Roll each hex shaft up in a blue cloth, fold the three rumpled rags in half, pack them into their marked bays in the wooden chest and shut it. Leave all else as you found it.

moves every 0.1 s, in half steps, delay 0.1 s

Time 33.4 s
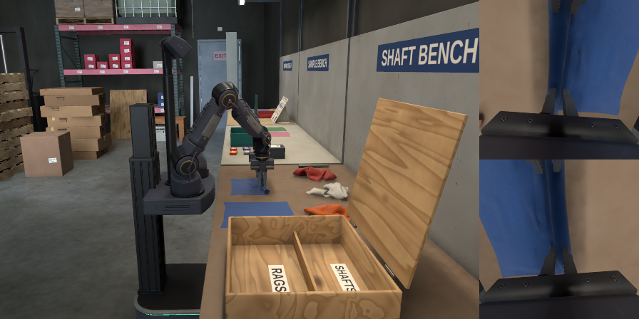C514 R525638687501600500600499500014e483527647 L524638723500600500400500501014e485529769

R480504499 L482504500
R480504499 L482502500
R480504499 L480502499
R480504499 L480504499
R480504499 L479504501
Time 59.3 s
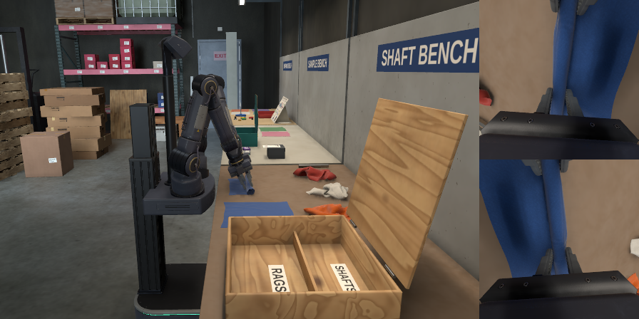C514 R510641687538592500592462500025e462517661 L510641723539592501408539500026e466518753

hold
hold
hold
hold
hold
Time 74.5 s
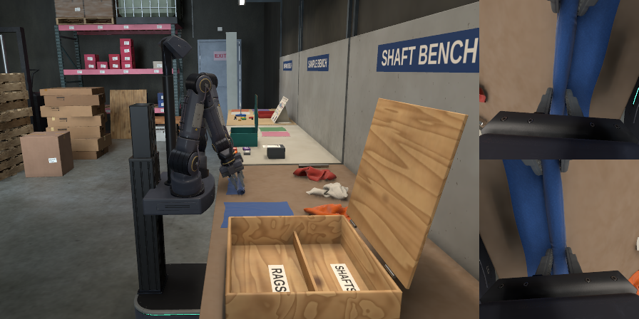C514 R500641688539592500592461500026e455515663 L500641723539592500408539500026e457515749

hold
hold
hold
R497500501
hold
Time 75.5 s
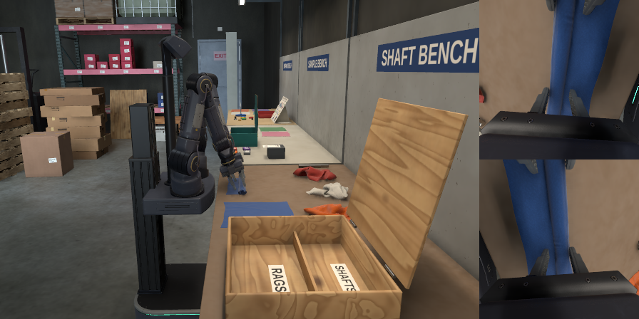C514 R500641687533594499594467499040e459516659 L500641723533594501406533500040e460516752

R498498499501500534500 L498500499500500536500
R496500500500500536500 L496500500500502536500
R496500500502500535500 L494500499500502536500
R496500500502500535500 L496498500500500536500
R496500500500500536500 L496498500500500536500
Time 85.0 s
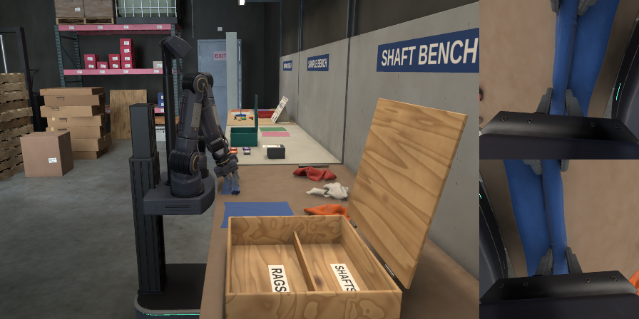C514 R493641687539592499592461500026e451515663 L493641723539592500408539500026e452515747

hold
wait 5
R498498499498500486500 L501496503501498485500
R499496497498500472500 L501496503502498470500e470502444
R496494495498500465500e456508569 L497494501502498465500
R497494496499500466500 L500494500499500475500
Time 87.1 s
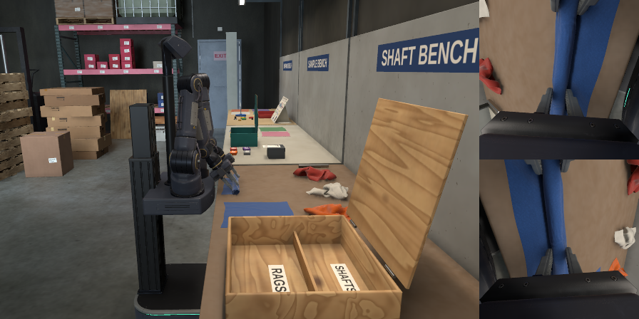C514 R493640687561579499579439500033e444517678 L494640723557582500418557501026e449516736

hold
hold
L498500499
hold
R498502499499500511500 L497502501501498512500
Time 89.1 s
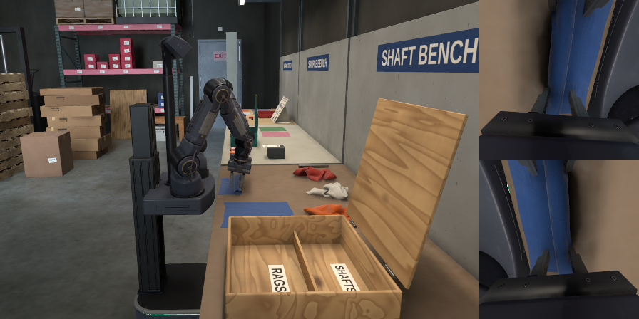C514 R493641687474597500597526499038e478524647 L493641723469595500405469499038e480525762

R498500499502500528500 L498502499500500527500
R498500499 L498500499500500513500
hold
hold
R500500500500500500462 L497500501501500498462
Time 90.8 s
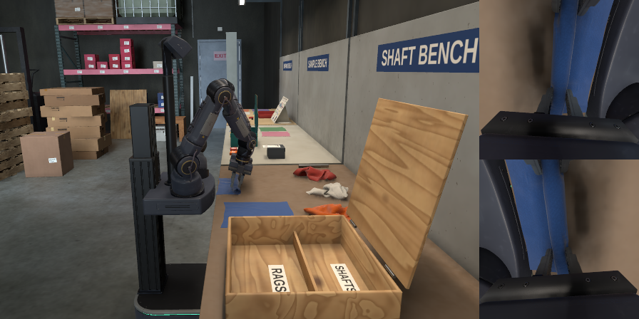C514 R493641687480598500598520500026e474522647 L493641723478597500403478500025e475522762

R499496497498502465500 L499496502501500462500
R498496499499502466500 L499496502501500462500
R498496499499500466500 L499494502501498462500
R499496497498500465500 L499496502501498462500
R499496497498502465500 L499496502501500462500
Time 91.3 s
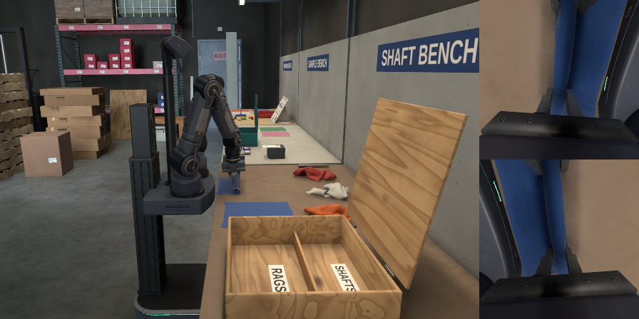C514 R493640687512599499599488500025e462517651 L493640723512599500401512500026e461517758

R499498497499502463500 L499496502501500462500
R498498499500500464500 L499496502501498462500
R498498499499500466500e422494586 L497496501500498464500e433494416
R496498498499502468500 L497496501500498469500
R497496496499502468500e422512591 L498496504502498470500e468506436
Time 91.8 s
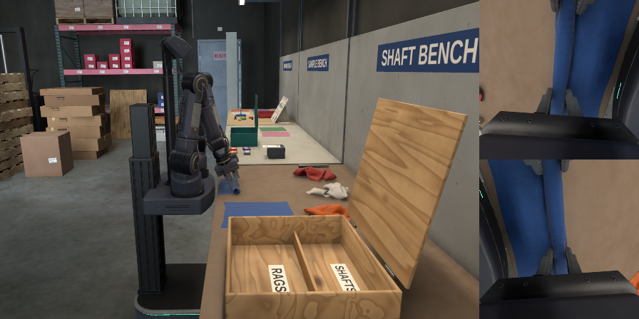C514 R493640687542591499591458501025e444515670 L493640723543590500410543501026e446514741

R497498496499502468500 L500498500500500473500
R499500497501502471500 L501498498497500483500
R500500500502500483500 L502500501499498493500
R500498500501500494500 L502498501
R500500500
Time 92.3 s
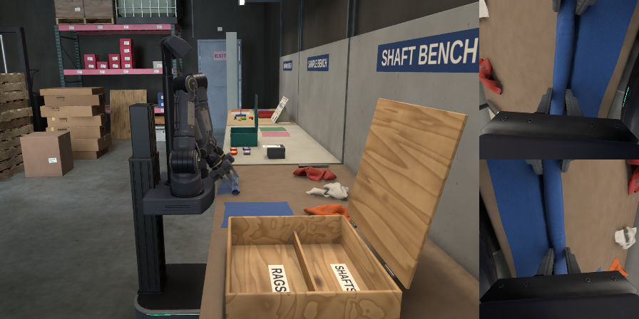C514 R493639687562579499579438500020e438518681 L493640723557582500418557500025e446516734

hold
hold
R500500500500500500500
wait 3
R500500500500500500518 L500498500500500500513
hold
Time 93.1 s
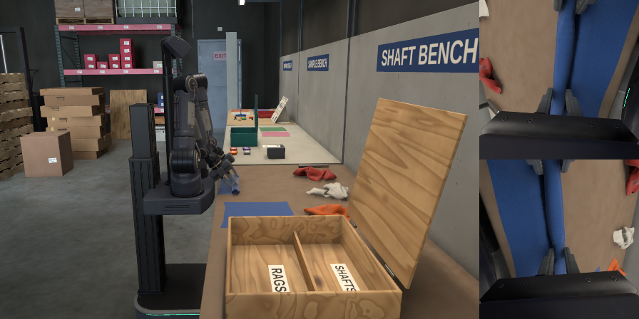C514 R493639687562579499579438501020e438518681 L494640723556583500417556501025e446516735

hold
hold
hold
hold
hold
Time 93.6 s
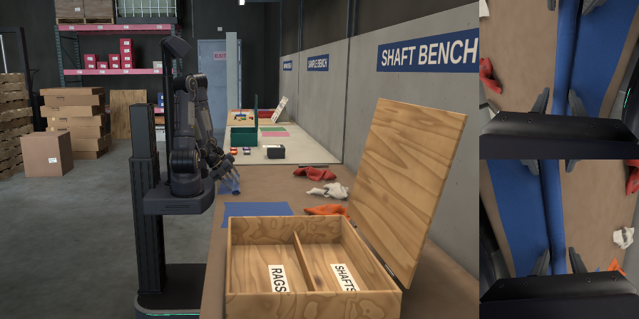C514 R493639687562579499579438501038e438518681 L494640723557582500418557500038e446516735

hold
R498500499 L497500501
R498502499500502513500 L497500501502500510500
R499504497500502527500 L497500501500500522500
R500502500501500530500 L500500500498500526500
R500502504502500528500 L501500498498500526500
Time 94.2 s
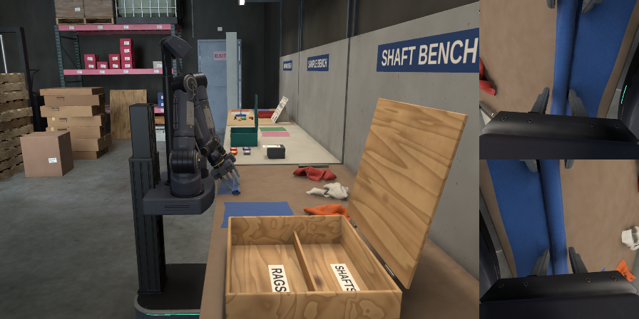C514 R493640687550587499587450500038e438516676 L493640723546589500411546500038e445514740

R500502504502500528500 L501500498499500524500
R503502499501500530500 L500500500501500525500
R501500498501498534500 L499500502501500530500
R498500499500498536500 L497500501501502532500
R498500499500500536500 L498500499499502533500
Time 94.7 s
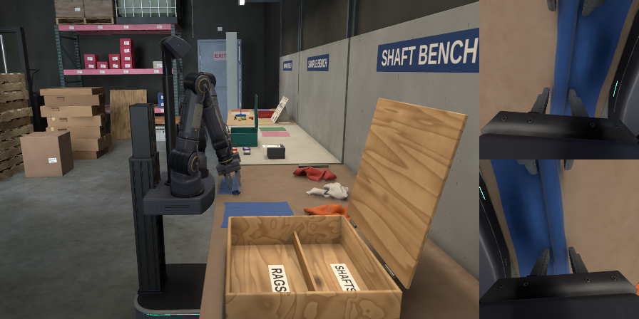C514 R494640687524597499597476499038e457515655 L494640723523597501403523500038e457515755

R497502501501500537500 L498500499499500533500
R497502501501500537500 L497502501501500534500
R498502499501500537500 L496502500500502536500
R498502499501500538500 L496502498499500538500
R497502501500500536500 L498500499500500536500
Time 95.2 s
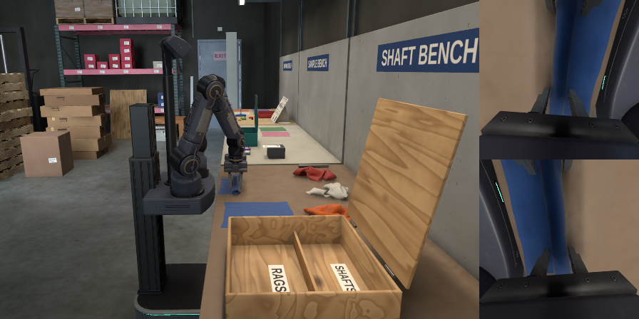C514 R494641687491600500600509499038e471520648 L494640723492600500400492500038e470520761

R496502500500500536500 L497502501500500536500
R496500500501498537500 L497502501500500536500
R500500500502500535500 L498502499500500536500
R500500500500500522500 L498500499499500524500
R498500499500500509500 L498500499500500509500
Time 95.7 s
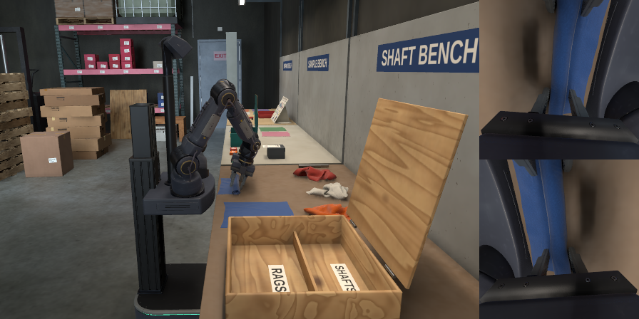C514 R494641687463593501593537499038e483527647 L494641723463593500407463500038e482526761

L497498501
hold
R500500500500500500462 L500500500500500500462
hold
hold
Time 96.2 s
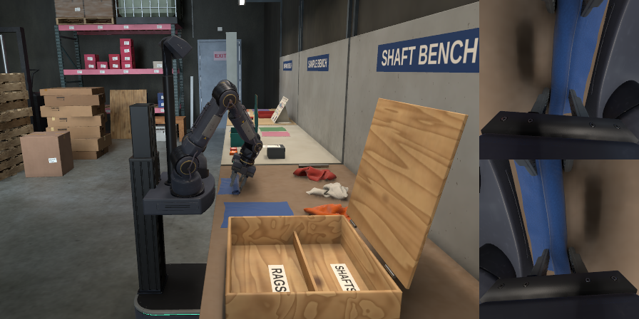C514 R494641687462592501592538500038e484527647 L494641723463593500407463500038e482526761

L497498501
hold
hold
hold
hold
R496498500498500486500 L497498501501500485500
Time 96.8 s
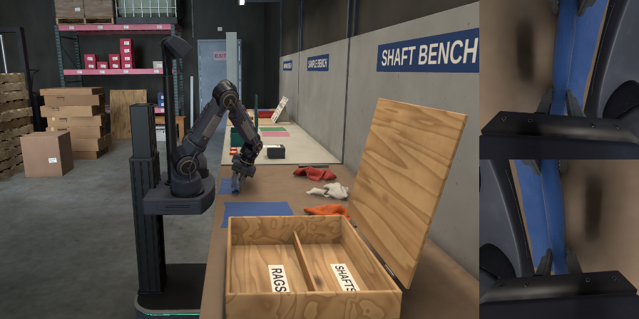C514 R494641687462593501593538500026e484527647 L494641723463593500407463500026e482526761

R496496498498500470500 L497498501501500471500
R496496498498500461500 L497496501501500462500
R496496498499500463500 L499496502501500462500
R499494497498500465500 L502496501500500464500
R499494497498500465500 L500496500500500464500
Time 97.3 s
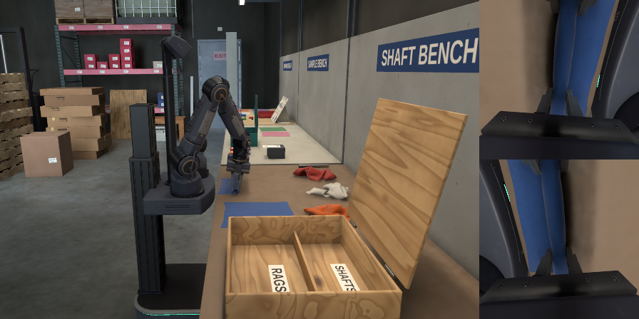C514 R493641687491600500600509499026e471520648 L493641723492600500400492501026e470520761

R499494497499500463500 L499494502500498464500
R496496498499500463500 L499494502500498464500
R496496498499500463500 L501496503502498465500
R497496496499500463500e440484548 L499496502503498463500
R497496496499500463500 L499496502501498462500
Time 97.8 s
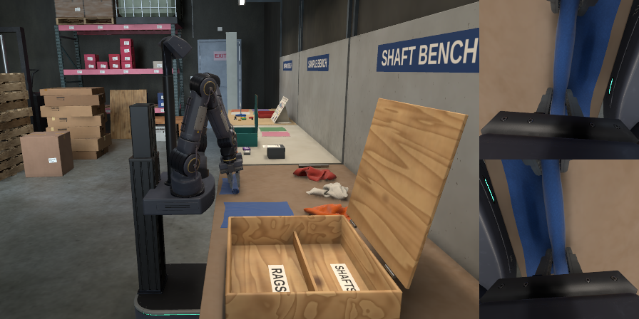C514 R493640687524597500597476499026e457515655 L494640723524597500403524501026e457515755

R496498498498500465500 L499496502500498464500e430490422
R496498498499500468500 L499496502500498469500
R499498497499500470500e417510588 L499496502501498471500e429504414
R497498496498500474500 L501496503500498473500
R498498495497500471500 L501498503500498473500
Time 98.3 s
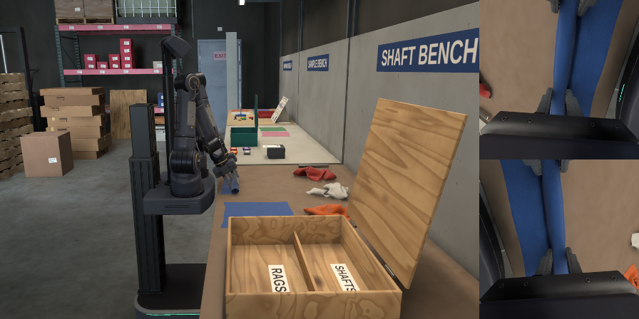C514 R493640688550587500587450500026e438516676 L493640723550587500413550501026e441515735

R500498496497500471500 L501498498498498481500
R501500498499500479500
R500500500500500491500
L502498501501498498500
hold
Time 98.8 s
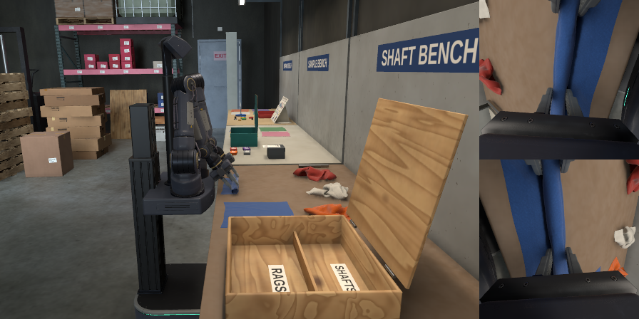C514 R493640687561579499579439499026e436518682 L494640722557582500418557501025e442516732

hold
hold
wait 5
R509498500 L510498503498498495500
R521498499 L521498502498498490500
R526500498e523502503 L528498503498498490500
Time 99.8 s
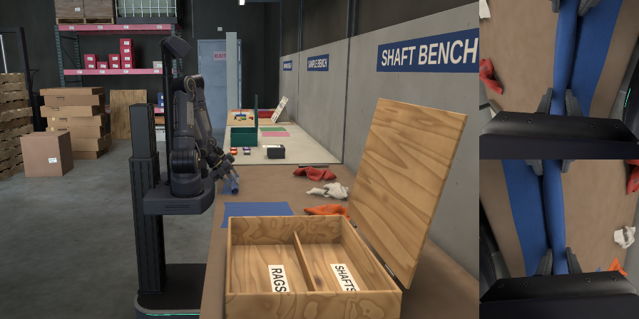C514 R495639688562579499579438500026e438518683 L495640723559581500419559501025e444517731

R526500498e522502505 L527498500
R526500498e524502501 L526498502497498496500
R528500498e525502499 L528498503
R528498498e523502498 L529498501
R526498498e523502498 L529498501
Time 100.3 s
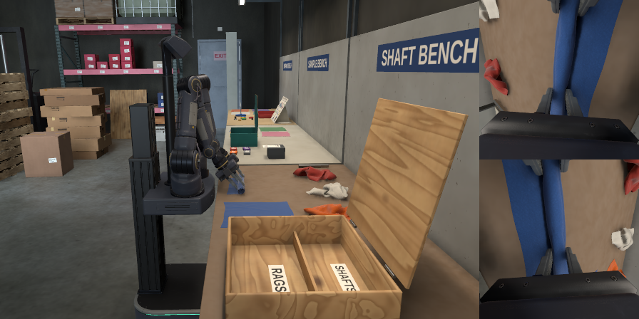C514 R502640688562579499579438500026e444519683 L502640723561579499421561500025e451517731

R524498497e521502499 L526498502
R521500498 L523498503501498498500
R517500497 L519498503
R513500497 L514500503
R506500496
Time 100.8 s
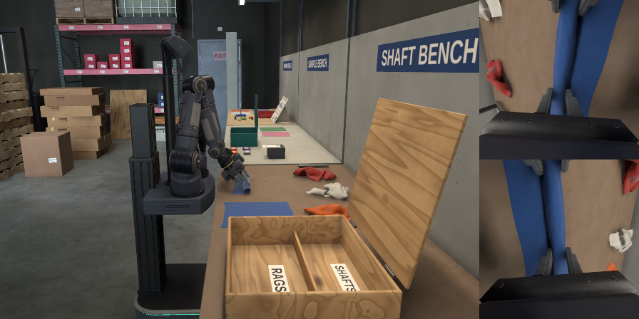C514 R508640687561579499579439500026e449519683 L508640723562579499421562500025e455518731

hold
L499498502
R497498496
hold
R498500499500500500500 L498498499500500500500
hold
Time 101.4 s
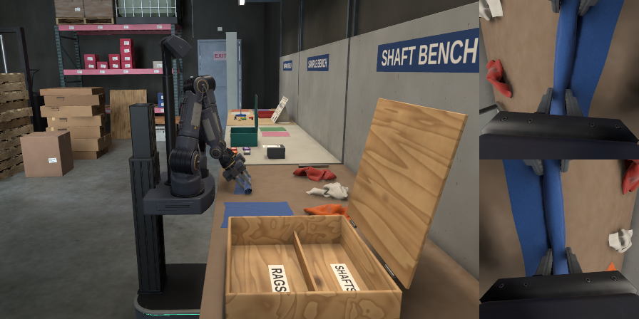C514 R509640687562579499579438500026e450519683 L509640723562579499421562500025e455518731

hold
hold
L498498499500500500500
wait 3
R500498500500500500510 L500500500500500500510
R500498500500500500506 L500500500500500500507
hold
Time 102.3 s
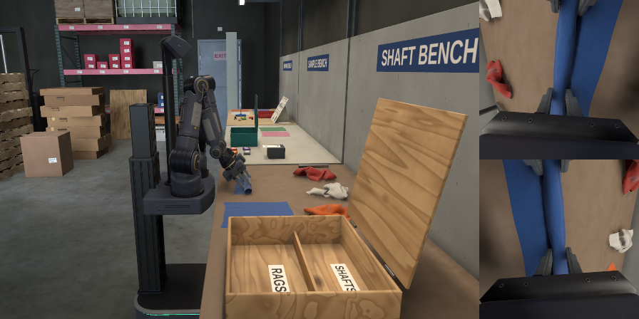C514 R509640687561579499579439500028e450519682 L509640723561579499421561501025e455518731

R497500501
hold
R498502499
L497502501
hold
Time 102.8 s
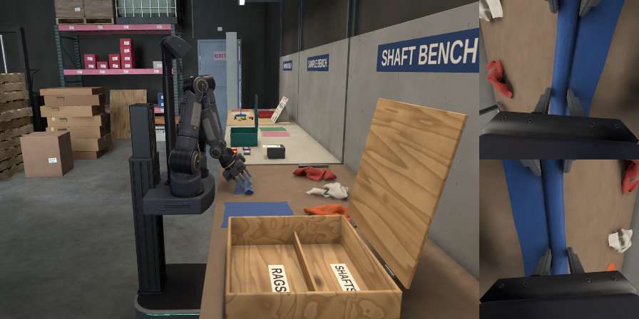C514 R509640687562579500579438500031e450519682 L509640722562579499421562501031e455518731

hold
L497502501500498500500e512500506
L497502501498496499500e525500522
Le533500533
Le535502536
Le537502537
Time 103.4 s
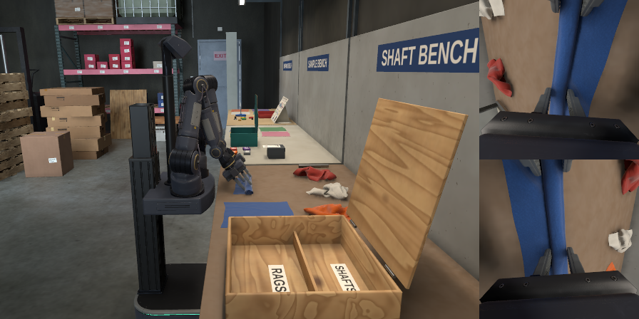C514 R509640687562579500579438500031e450519682 L509640723562578500422562499031e461518737

Le535504536
Re514500494 Le527504527
R498502499498500499500e528498481
Re539498468
Re544498462
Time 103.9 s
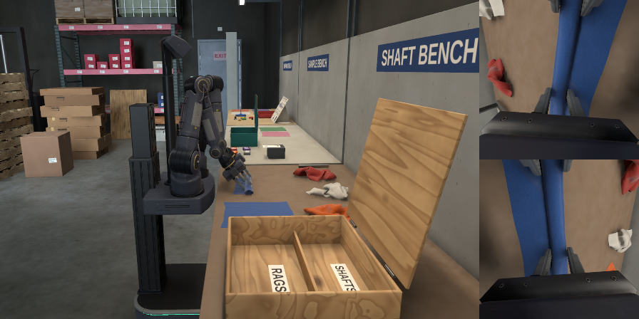C514 R509640687562578499578438500031e454518678 L509640723562578500422562499031e465518742

Re545500460
Re545502460
Re542504461
R499502497499500506500e533502458 L499502502501500507500
R498502495499500520500e507494456 L497502505502500521500
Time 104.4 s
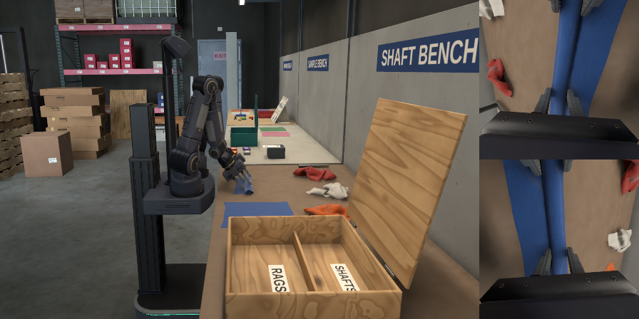C514 R509640687562579499579438500031e464518668 L509640723562578500422562499031e465518743

R497500496500500531500 L497500505501500532500
R497498501501500534500e494494454 L497498501499500533500e486492540
R498496504501500532500 L500496496497500532500
R500498500501500532500 L499498497499500533500
R500498500501500534500 L499498497500502536500
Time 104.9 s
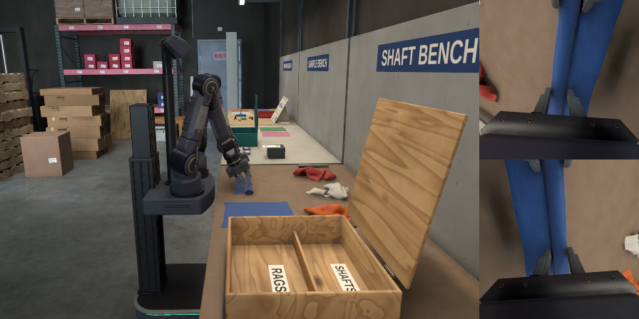C514 R509640687539592499592461499032e465518655 L509640723539592500408539499032e463517753

R499500502500500536500 L496500500500502536500
R497500501501500538500 L496502500499500538500
R496500500501500538500 L496502500499500538500
R496500500501498537500 L496502498499502538500
R497502501500498536500 L496500498500502536500
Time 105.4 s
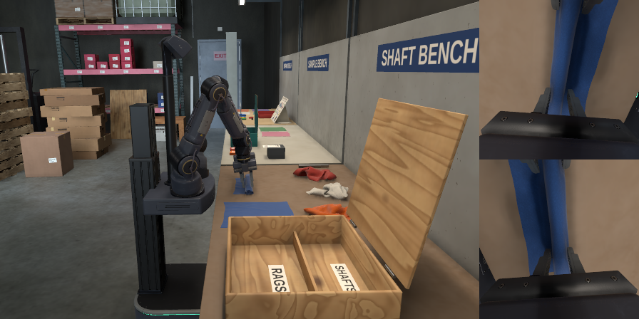C514 R509640687507600499600493499032e476523645 L509640723508600500400508499032e474522763

R498502499500500536500 L497502501500500536500
R497500501501500538500 L497502501501500538500
R497500501501500537500 L497502501499500538500
R497500501501500537500 L498502499499502538500
R498502499500500536500 L497502501500500536500
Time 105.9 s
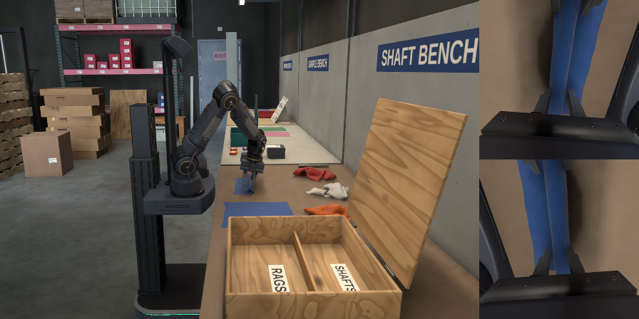C514 R509640687474597500597526500032e488531643 L509640723474597499403474499032e487530765

R498504499500500536500 L498502499501500537500
R498504499501500534500 L497504501501500534500
R498504499500500522500 L497504501501500521500
hold
L496500500500500500500
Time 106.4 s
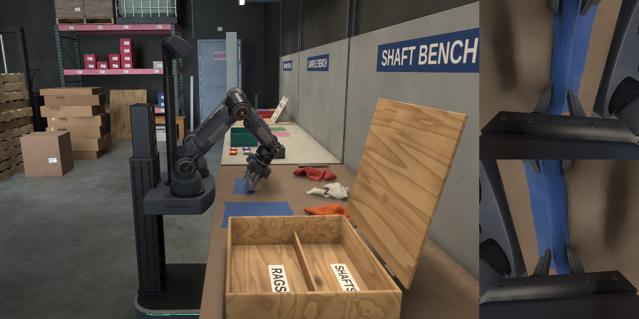C514 R509641687450587500587550500032e497539644 L509641723450587499413450500032e496537764

hold
R498500499500500500468 L500500500500500500468
hold
hold
hold
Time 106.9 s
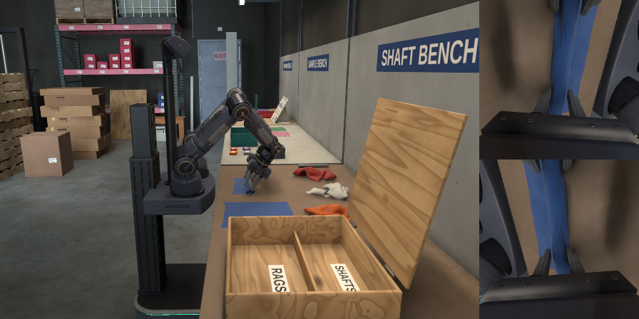C514 R509641687450587500587550500026e497539644 L509641723450587499413450500032e496538764

hold
hold
hold
hold
R496498500499500484500 L496498500501500485500
R493498501499500470500 L494496499501500471500
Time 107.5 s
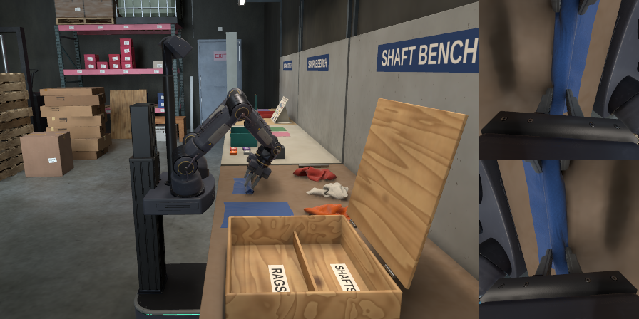C514 R509641687453588500588547500026e496537644 L509641723453588499412453501026e495536764

R491496500499500463500 L491496500500498464500
R493496501500500464500 L494496499500498464500
R496496500500500464500 L496496500500498464500
R496498500500500464500 L496496500503500463500
R496498500500500464500 L496496500503498463500
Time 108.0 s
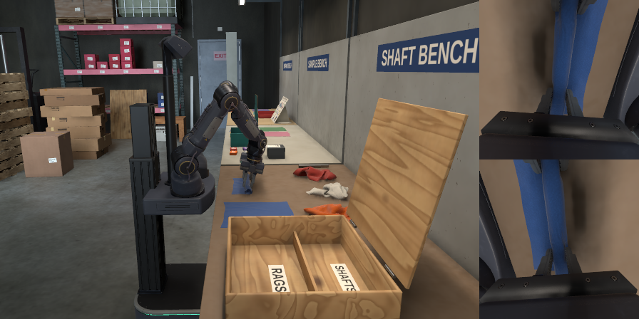C514 R508640687485599499599515500025e483527644 L508640723485599500401485500026e481526765

R494500499499500466500 L496496500502498465500
R494502499499500466500 L496496500499500466500
R496502500499502463500 L496496500500500464500
R496502500499502463500 L496496500500498464500
R496502498499500463500 L496496500500498464500
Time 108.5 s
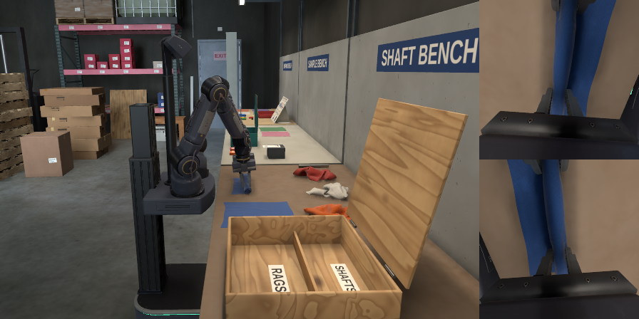C514 R507640687517598499598483500024e470520648 L507640723517599500401517501025e470520761

R496502498500500464500 L496496500500498464500
R494502499499500466500 L493498501500498464500
R494504499499500468500 L493500501501498467500
R495504497498502470500 L493500501500498469500
R494504499500502478500 L496498500500498478500
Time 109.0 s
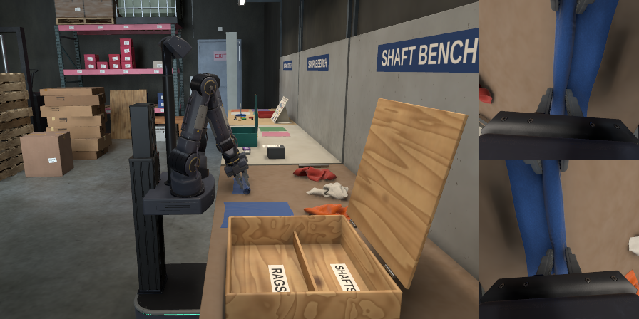C514 R506640687546589499589454500024e459516663 L506640723545589500411545501025e459516745

L498498499499500488500
hold
hold
L498498499
R498500499500500500500
hold
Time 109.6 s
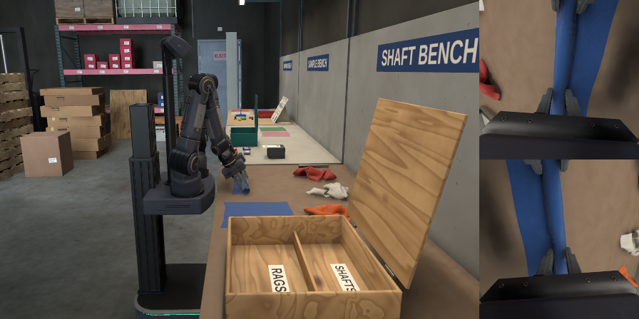C514 R505640687551586500586449500024e458516665 L506640723550587500413550501025e458516743

R500500500
hold
R498500499500500500500
hold
hold
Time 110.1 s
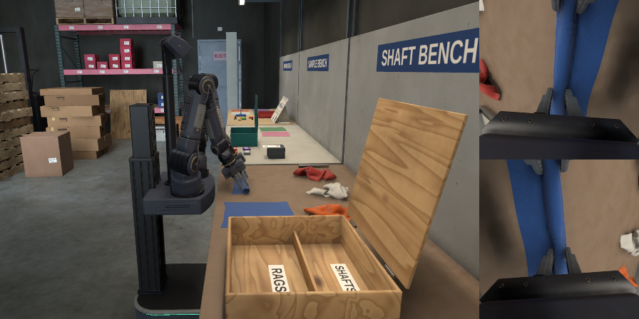C514 R505640687551586500586449500023e458516665 L506640723550587500413550501025e458516743

hold
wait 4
R498498499500500500510 L500500500500498500510
R498498499500500500508 L500500500500498500507
R498500499
hold
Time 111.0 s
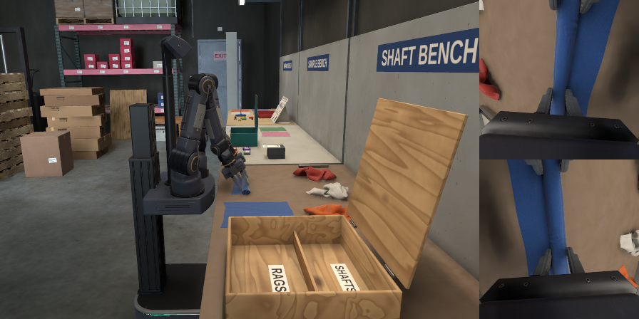C514 R505640687551586500586449500033e458516665 L506640723550587500413550500027e458516743

hold
hold
hold
hold
hold
R498500499498502508500 L497498501501500507500
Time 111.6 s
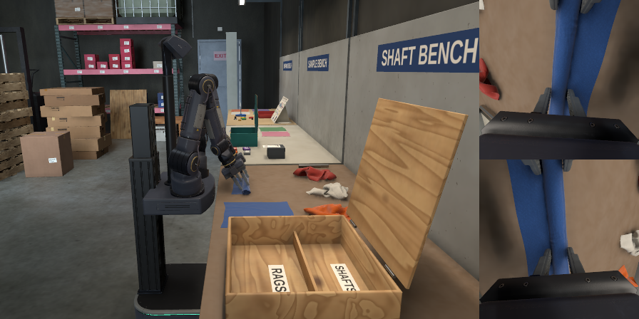C514 R505640687551586500586449500032e458516665 L506640723550587500413550500032e458516743

R501500498498502521500e514500469 L499496502500500518500e505498534
R504498500498500530500 L500494500499500529500
R504498502501500534500 L500498500501500534500
R499498502500500536500 L498498499500500536500
R496500498501500537500 L496500498499500538500
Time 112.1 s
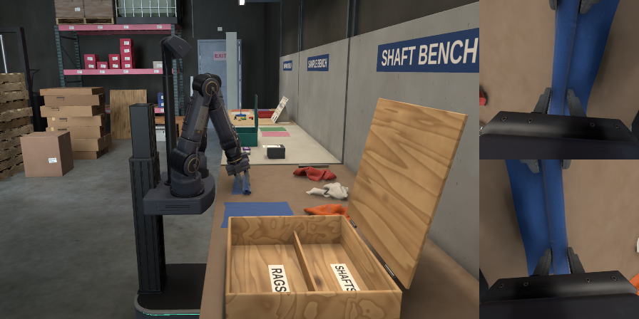C514 R506640687528596498596472499032e465518653 L506640723528596501404528500032e464517756

R496500500501500537500 L496500498499500538500
R496502500501500537500 L496502498501502538500
R497502501500498536500 L496500500500502536500
R498500499501498538500 L497500501499500538500
R497500501501500537500 L497502501500500536500
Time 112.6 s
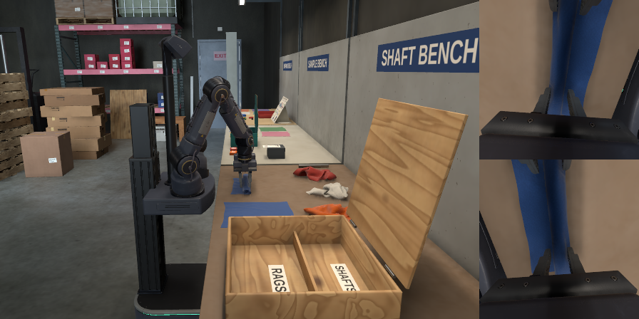C514 R506640687495600499600505500032e477523645 L506640723495600500400495500033e476523763

R497500501501500537500 L497502501501500538500
R497500501500500536500 L496502500501500538500
R498500499499500538500 L498502499499500538500
R498502499500500536500 L497502501500500536500
R498504499501500537500 L497504501500500536500
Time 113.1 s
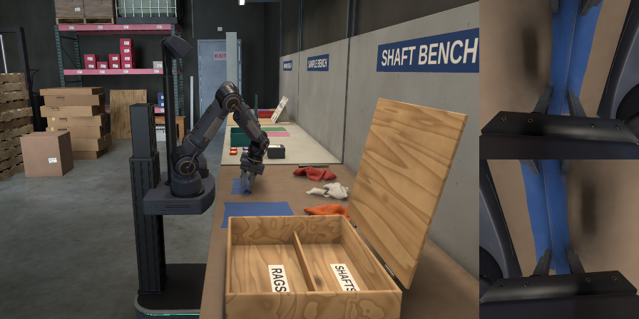C514 R506640687463593499593537500032e490532645 L506640723462593500407462500032e489531763

R498504499501502530500 L497504501501500530500
R498502499500502518500 L498504499501500516500
hold
R496500500 L497498501500500500500
hold
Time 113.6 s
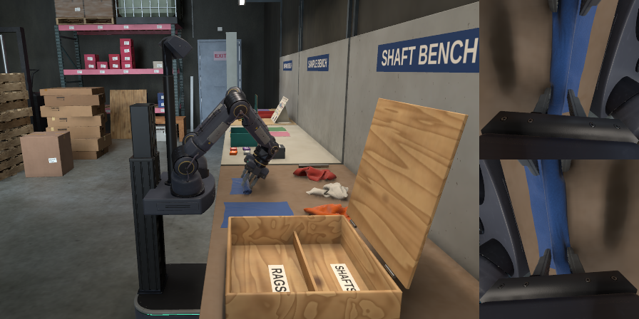C514 R506640687450587500587550499032e495537645 L506641723450587500413450500032e494536763

hold
R497500501500500500468 L498500499500500500467
hold
hold
R498500499
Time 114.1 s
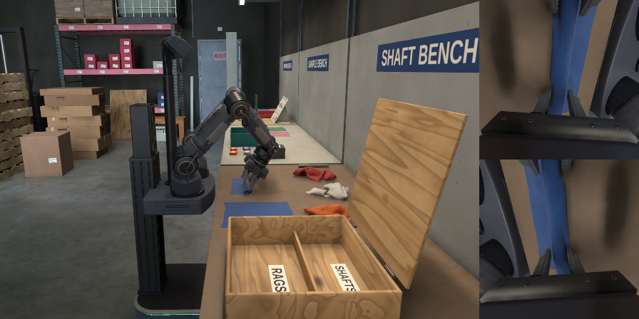C514 R506641687450587500587550499026e495537645 L506641723450587500413450500026e495536763

hold
hold
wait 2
R496498500498500486500 L497498501501498485500
R496498500499500470500 L495498502501498471500
R494496499499500462500 L493496501501500462500
